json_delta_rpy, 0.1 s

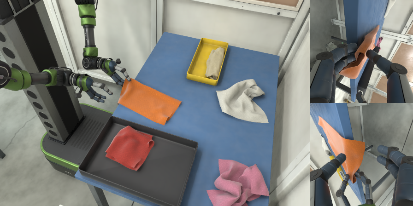R 308 -50 8, 78 16 -61, -62 0 -79, 61, tips 0 -40 146, 12 39 146, -12 38 146. L 365 72 18, 91 -18 -37, 37 0 93, 17, tips 0 18 145, 12 -16 147, -12 -17 146. Base. Camera 836 -715 892, -25 61 -75, 93 38 0

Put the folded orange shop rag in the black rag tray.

{"left": {"position": {"x": -0.7, "y": -0.1, "z": -0.8}, "grip": 0.07, "thumb": {"thumb_x": 0.0, "thumb_y": -1.2, "thumb_z": 0.0}, "index": {"index_x": 0.0, "index_y": 1.4, "index_z": 0.0}, "middle": {"middle_x": 0.0, "middle_y": 1.4, "middle_z": 0.0}}}
